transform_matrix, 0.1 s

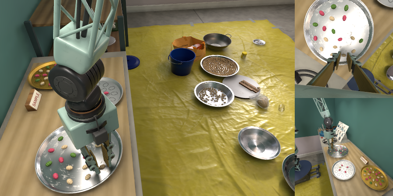R 329 638 47, 0 0 -100, 50 -86 0, 28. Camera -53 538 658, 73 -8 -68, -11 -99 0
matrix: 0.864 0.503 0.001 0.329 0.503 -0.864 0.000 0.638 0.001 0.001 -1.000 0.047; gripper: 0.028

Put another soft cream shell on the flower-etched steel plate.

matrix: 0.864 0.503 0.003 0.329 0.503 -0.864 0.003 0.638 0.004 -0.001 -1.000 0.042
